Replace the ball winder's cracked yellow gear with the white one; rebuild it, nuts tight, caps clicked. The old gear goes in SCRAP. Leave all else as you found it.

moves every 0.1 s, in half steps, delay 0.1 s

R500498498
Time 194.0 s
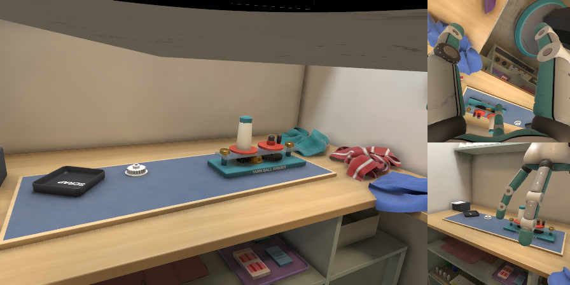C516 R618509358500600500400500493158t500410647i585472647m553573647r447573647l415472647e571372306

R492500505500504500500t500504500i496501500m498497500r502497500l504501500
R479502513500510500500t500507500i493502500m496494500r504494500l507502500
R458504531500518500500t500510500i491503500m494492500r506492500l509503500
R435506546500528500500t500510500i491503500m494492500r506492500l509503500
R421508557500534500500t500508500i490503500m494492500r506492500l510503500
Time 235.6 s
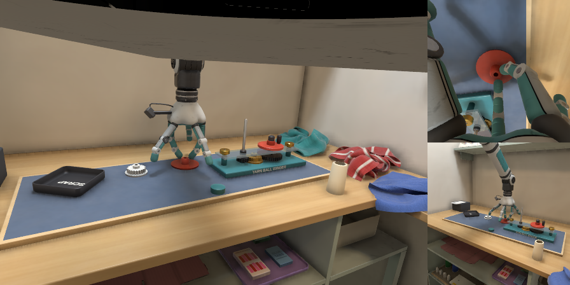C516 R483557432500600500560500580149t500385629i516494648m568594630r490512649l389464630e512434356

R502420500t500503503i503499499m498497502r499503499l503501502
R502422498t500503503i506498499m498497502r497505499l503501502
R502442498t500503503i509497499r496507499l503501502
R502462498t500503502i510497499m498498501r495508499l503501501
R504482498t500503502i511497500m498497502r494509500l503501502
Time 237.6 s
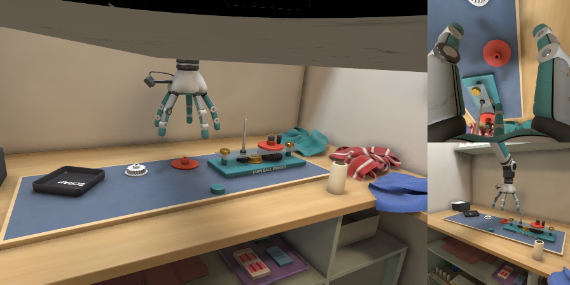C516 R483539432500600500560500580158t500410647i585473647m553573647r448573647l414472647e513419353

Rt500502500i499500500m499499500r500499500l502500500
R514490499500494500500t500505500i495501500m497496500r502496500l505501500
R530478502500488502500t500508500i492502500m495493500r504494500l508502500
R555462507500480502500t500510500i491503500m494492500r506492500l509503500
R577448507500472500500t500510499i491503499m494492499r506492499l509503499
R593442510500466500500t500507499i490503499m494492499r506492499l509503499
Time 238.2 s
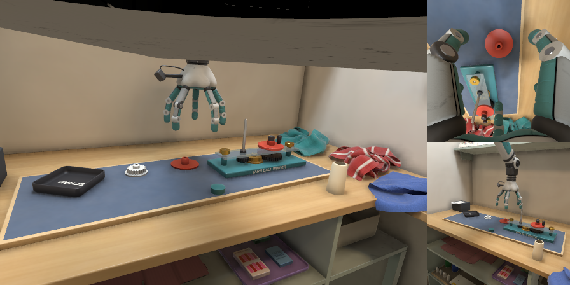C516 R491533434500600500550500587143t500420647i576475647m547564647r453564647l424475647e517416352

R597444512500464500500t500506500i490503500m494492500r506492500l510503500
R601452512500464500500t500506500i490503500m494492500r506492500l510503500
R605460511500464498500t500507500i490503500m493491500r506491500l511504500
R609472511500464498500t500507500i490503500m493491500r507491500l511504500
R609482513500464500500t500508500i489504500m493491500r507491500l511504500
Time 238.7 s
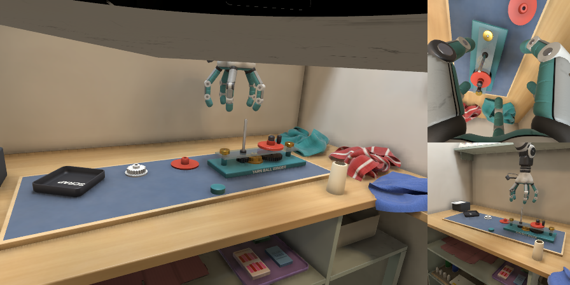C516 R518521437500600500519500598114t500432646i560480647m537551647r462551647l440480646e530406350

R609492513500464500500t500508500i489504500m493491500r507491500l511504500
R605502513500466500500t500508500i489504500m493491500r507491500l511503500
R583520509500470498500t500508500i489504500m493490500r507490500l511503500
R554538505500476498500t500509500i495502500m497495500r504495500l505501500
R524544502500486500500t500510500i495501500m497496500r503496500l505502500
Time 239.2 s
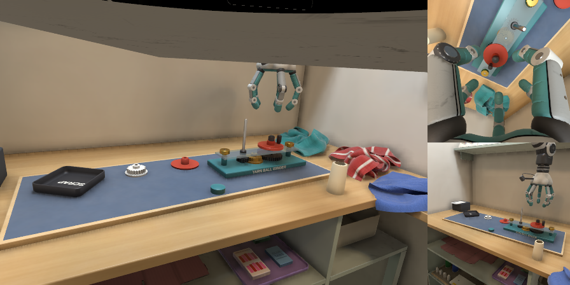C516 R543523441500600500488500599083t500444646i544486647m527538647r473538647l456485647e543407352

R508540497t500511500i496501500m498497500r502497500l504502500
R502522496t500501500i498501500m499498500l502501500
R500506498t500504499i491503498m494492498r506492498l509503498
Rt500502500i499500500m499499500r501499500l501500500
Rt500504500
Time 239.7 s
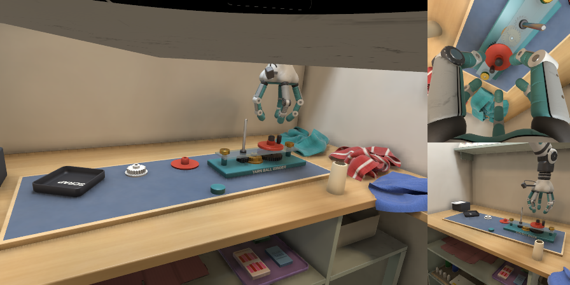C516 R545530441500600500484500599066t500454646i537488646m523532646r477532646l463488646e544412355

Rt500505501i501499501m501501501r499501501l498499501
R502510498t500507500i497501500m498497500r502497500l503501500
R502524498t500509500i493503500m496494500r504494500l507502500
R502546498t500510500i490503500m494492500r506492500l510503500
R502560498t500511500i489504500m494491500r506491500l511504500
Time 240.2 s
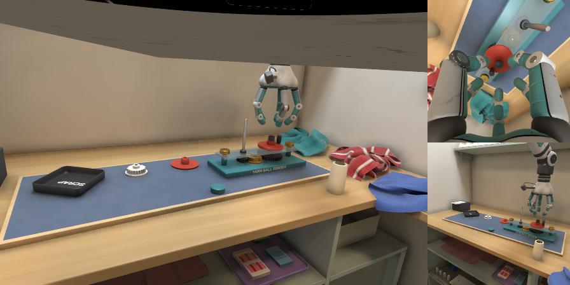C516 R545533441500600500484500599055t500464646i534489647m521529647r479529647l466489646e544414355

R502556498t500509500m495493500r505493500
R502538498502498500500t500505498i493502497m496494497r504494497l506502497
R502516498t500501500i499500500m499499500r501499500l501500500
R500504496t500502501i497501501m498498501r502498501l502501501
R500498498t500501499i497501499m499498499r502498499l502501499
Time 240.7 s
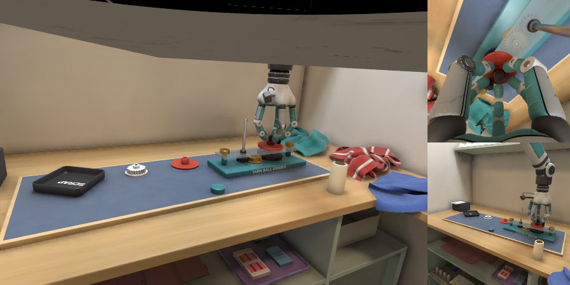C516 R545544441500600500484500599036t500474646i525492646m515521646r485521646l475492646e544421358

Rt500508496i488504494m493490494r507490494l511504495
Rt500502500i498501500m499498500r501498500l501500500
Rt500504502i498501502m499498502r501498502l502500502
R502498498500498500500t500505502i497501503m498498503r502497503l503501503
Rt500509501i492502501m495493501r505493501l508503501
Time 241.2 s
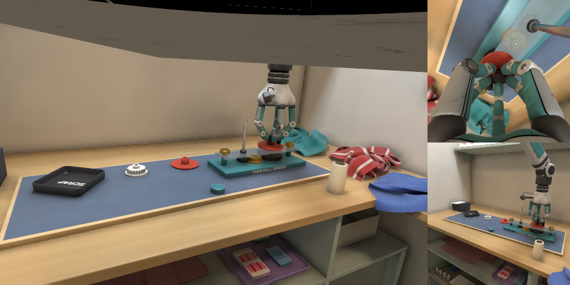C516 R545544441500600500483500599024t500480646i519494646m512516646r488516646l480493646e544421358

R502498498500498500500t500505500i496501500m496495500r503496500l510503500
Rt500499500i495502500m497496500r500499500l505502500
Rt500506497i493503496m496494496r505493496l506502496
Rt500513493i483506489m490486489r511485489l515505489
Rt500520489i475508482m484479482r516478482l524508482
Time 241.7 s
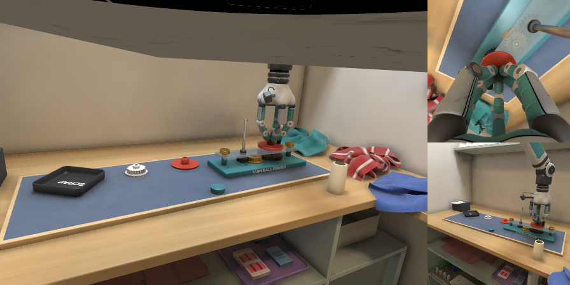C516 R545544441500600500482500598015t500485647i514495647m509512647r491513647l485495647e544421358

Rt500519488i474508481m484478481r517477481l525508482
R502496498
R502486498i475508482
R502468498m484479482
R502460500
R502476496
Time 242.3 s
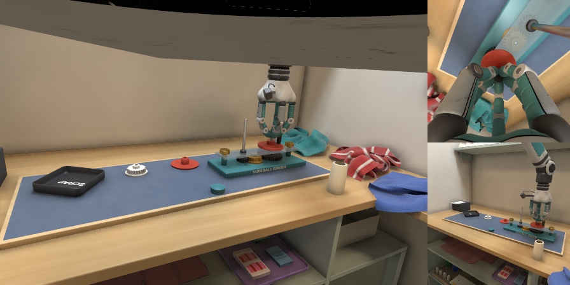C516 R545541441500600500482500598013t500486646i513495646m509511646r491512647l486496646e544419358

hold
hold
hold
hold
R502484498
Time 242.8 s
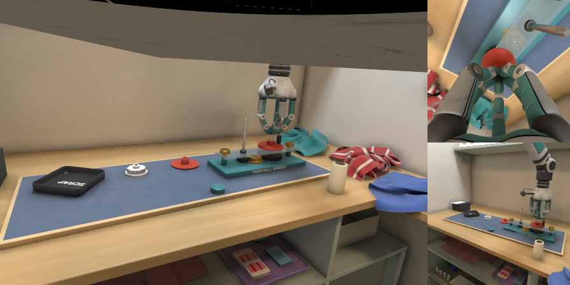C516 R545539441500600500482500598013t500486646i513495646m509511646r491512647l486496646e544418357

R502470494
R505468478
R509478457
R514500433
R517520415
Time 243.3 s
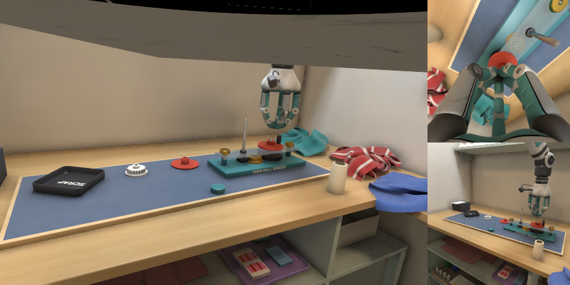C516 R546534435500600500482500598013t500486646i513495646m509512646r492512647l486496646e544411354

R518534405
R520540403
R520542405
R520540405i476509482m483479482r516477481l524508483
R518544407
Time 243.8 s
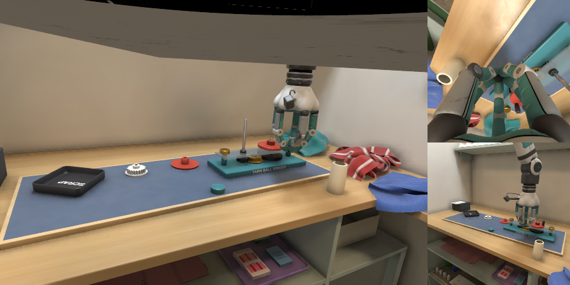C516 R551544410500600500482500598013t500486646i513495646m509512646r492512647l486496646e547401348

R516550413
R512560435
R509566457
R505564478
R501554492
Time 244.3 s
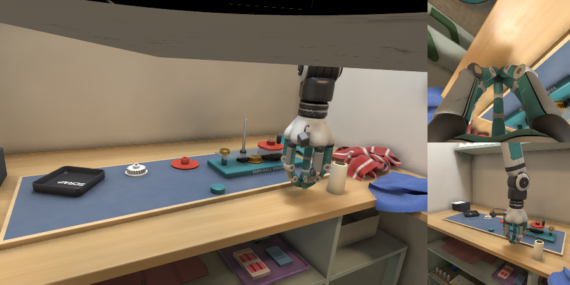C516 R554560393500600500482500598013t500486646i513497646m508512646r490511647l487495646e550403350

R500534498i476507483m485478481r518479481l523511483
R500514500
R502502500
R502502498i476506483r519479481l522512483
hold
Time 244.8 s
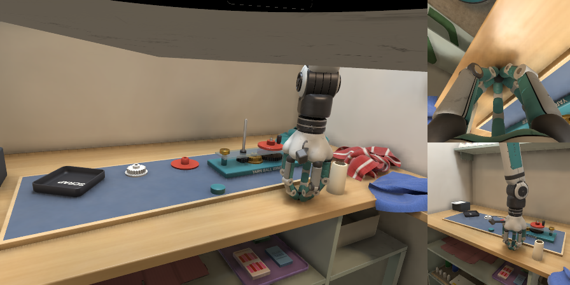C516 R554566393500600500482500598013t500486646i513497646m507512646r490511647l487494646e550409353

hold
R500502498500498500500t500509495i487503493m492488492r510489492l512507493
R500502498500496500500t500501500i500501500m499500500r500499500l501500500
Rt500499500i501500500m500501500r499500500l499500500
Rr500501500
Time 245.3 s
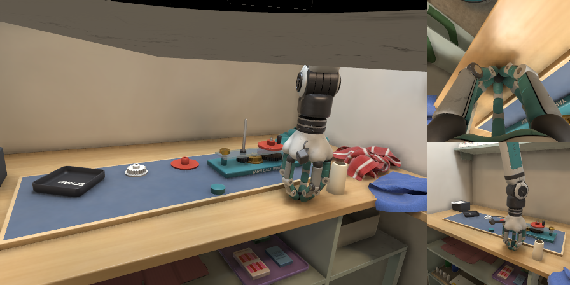C516 R554566393500600500481500598015t500485647i515496647m508513647r489512647l485494647e550409353

Rt500500499i500500499m500500499r500501499l500500499
Rt500499499i501500499m501501499r499501499l499500499
Rt500495500i505498500m503504500r497505500l496499500
Rt500490500i509496500m506507500r495509500l491498500
Rt500489501i511496501m507508501r495510501l489498501
Rt500490501i510496501m507507501r496508501l489499501
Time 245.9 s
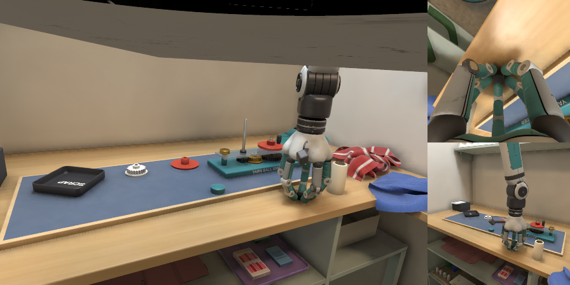C516 R554566393500600500480500598027t500479645i520494646m512518646r486518646l480492646e550410353

R502494496t500492501i508497501m506506501r497506501l491499501
R502480496t500490500i509496500m506507500r495508500l490498500
R500460502t500493500m504506500r496506500
R499438512t500494500i506498500m504506500r496505500l494497500
R494426528t500494500i506498500m504506500r496505500l494497500
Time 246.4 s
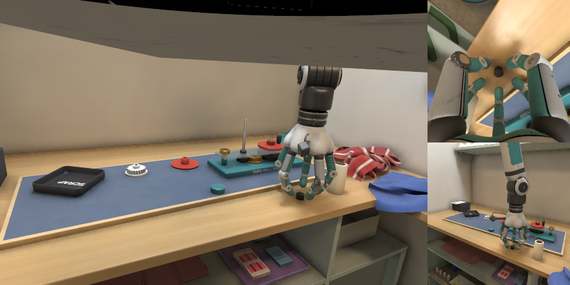C516 R554561393500600500480500598053t500465646i532489646m520527646r480528646l467490646e550406351

R490430557500502500500t500493500i508498500m504507500r495506500l493497500
R485440581m503505500l495498500
R484448595498502500500
R482454599
R482456599500502500500
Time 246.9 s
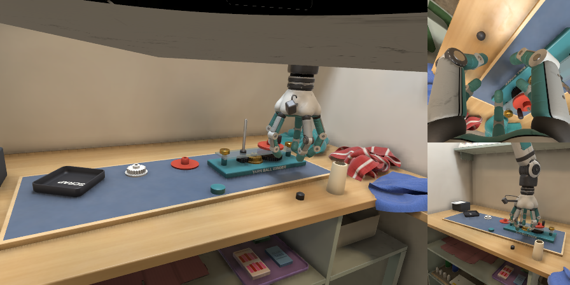C516 R550544412500600499482501598069t500458646i541487646m525534646r475534646l460487646e547401349

R482454597
R484454593502502500500
R485460585
R488472563
R492482539
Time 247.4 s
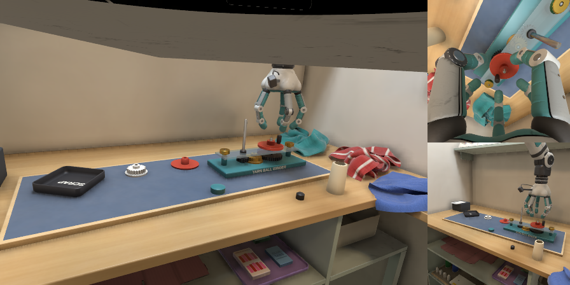C516 R545533438500600500483500599069t500458646i541487646m525535646r475534646l459487646e544410354

R499490516
hold
hold
R502512498500502502500
R502528498t500503500i497501500m498497500r502497500l503501500
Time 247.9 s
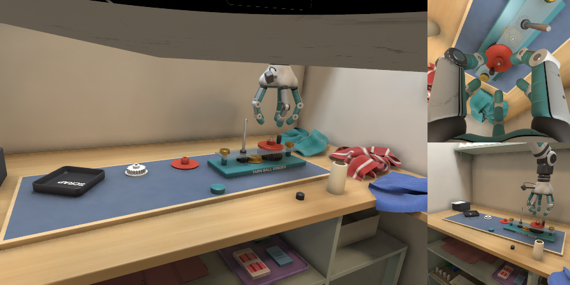C516 R545532441500600500483500599069t500458646i541487646m525535646r475534646l459487646e544413355

R502552498t500507500i494502500m496494500r504494500l506502500
R500566498t500510500i491503500m494492500r506492500l509503500
R500560496t500511500i490503500m494491500r507491500l511504500
R502538498t500511500i490503500m493490500r507491500l511504500
R502516498t500511500i489503500m493490500r507490500l511504500
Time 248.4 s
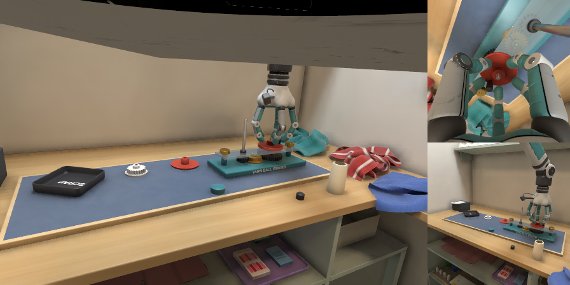C516 R544546441500600499484500599046t500470646i531490646m519526647r482525647l469490646e544422359

R502504498t500511500i489503500m493490500r507490500l511503500
Rt500511500i489504500m493491500r507490500l511503500
Rt500511500i489504500m493491500r507490500l511503500
Rt500503500i490504500m497495500r503495500l505502500
Rt500503499i498501499m498497498r502497498l502501499
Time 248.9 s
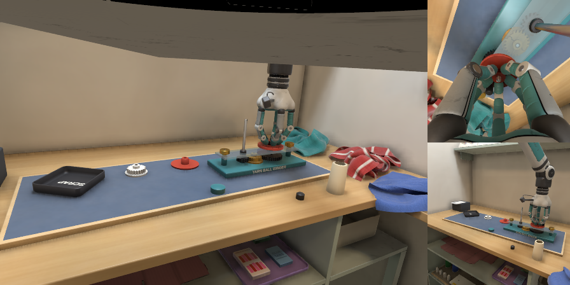C516 R545547441500600500484500599019t500483648i518494648m510514648r490514649l483494648e544423359

Rt500507496i493502495m494492494r506492494l508503495
R502500496t500511493i488504491m491488491r510487490l514504491
R502492496t500513492i485505490m490486490r511485489l516505490
R502482498r511486490
R502466498t500512494i486505492
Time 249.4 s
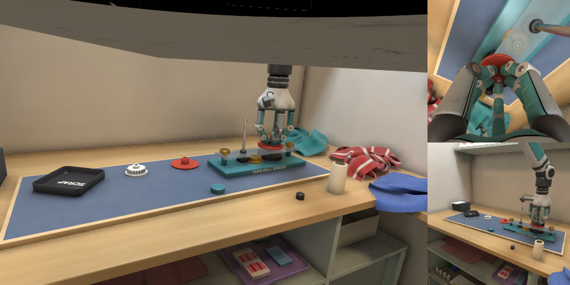C516 R545547441500600500484500599017t500484647i517495646m510513647r490513647l484495647e544423359

R502458498
R500462498
R500474498
R502484498
R502494498
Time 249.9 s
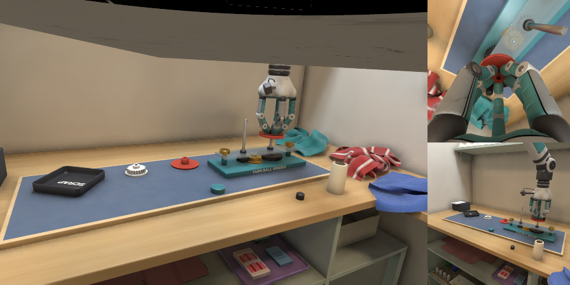C516 R545539441500600500484500599017t500484647i517495646m510513647r490513647l484495646e544418357

Rm489487491l515503492
hold
R502496498
R502482498
R500464496
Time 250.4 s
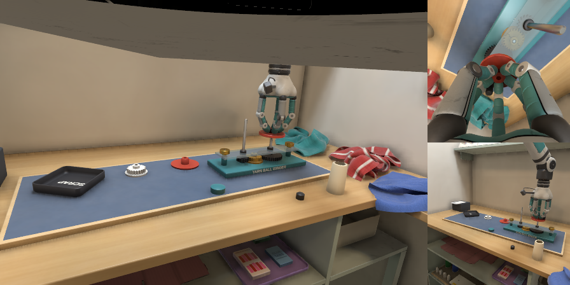C516 R545538441500600500484500599017t500483647i517495646m510513647r490513647l484495647e544417357

R485440489
R469422480
R448422471
R429436462
R417458455
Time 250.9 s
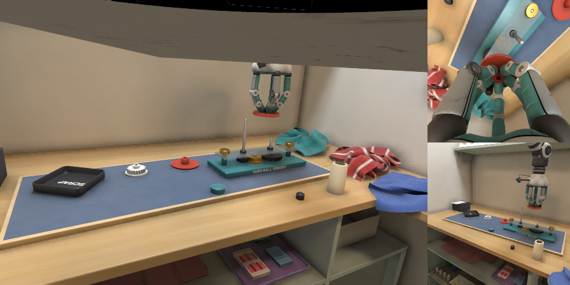C516 R536522436500600500484500599017t500483647i517495646m510513647r490513647l484495647e541405351

R411480452
R409502450500500500500
R413520451
R419542455
R427558459
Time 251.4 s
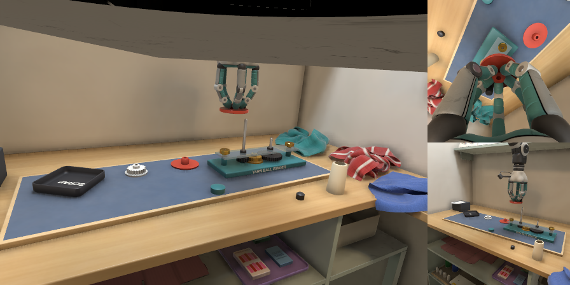C516 R512521424500600500484500599017t500483647i517495646m510513647r490513647l484495647e530397344

R433570462
R438574464
R438574466
R438574466
R446580469
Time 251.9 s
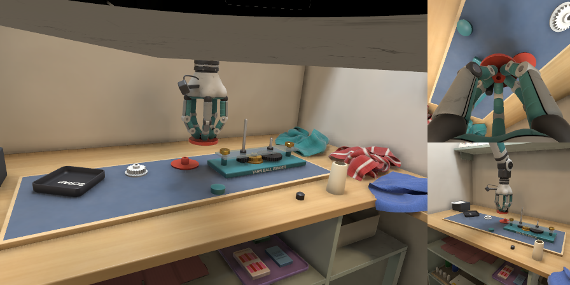C516 R494541415500600500484500599017t500483647i517495646m510513647r490513647l484495647e519404347

R460584476i486504492m489487490r511487490l516502491
R479574485
R494558494
R502534498
R504514498
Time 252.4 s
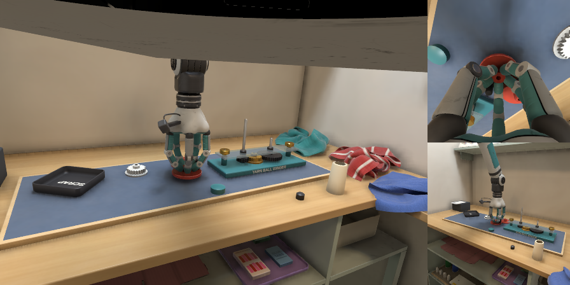C516 R486560411500600500484500599017t500483647i517494646m510513647r490513647l484494647e511417351

hold
hold
R502500500500498500500t500506497i493502496m494494496r506494496l508502496
R502500498500496500500t500499500i499500500m500499500r500499500l501500500
Ri501500500m500501500r500501500l499500500
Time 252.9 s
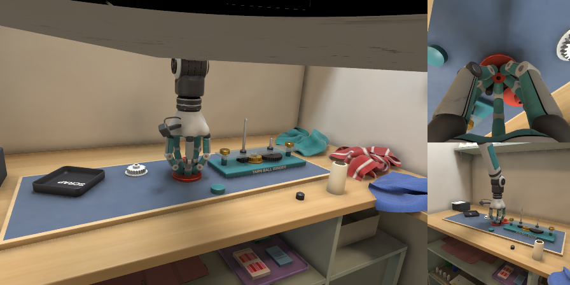C516 R486561411500600500483500599017t500483647i517494646m510513647r490513647l484494647e511419351

Rm500501500r500501500
Rt500500499i501500499m500501499r500501499l499500499
Rt500499500m501501500r499501500
Rt500494500i505498500m503504500r497504500l496498500
Rt500490500i508498500m506508500r494508500l492497500
Rt500490499i506498500m506509499r494509499l494498500
Rt500492500i503499500m505508500r495508500
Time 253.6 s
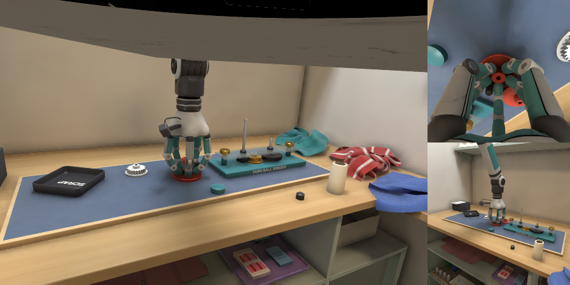C516 R486561411500600500482500598028t500477647i522492646m513517646r487517646l479493646e511419351

Rt500498500i500500501m501502500r499502500l499500500
R502486498t500502499i497501499m498497499r502497499l503501499
R502470500t500508497i492503496m494491496r507491496l509503496
R506442502500512500500t500511496i487504493m491487494r509487494l514505493
R510422501500530500500t500497502i503499502m502503502r498503502l497499502
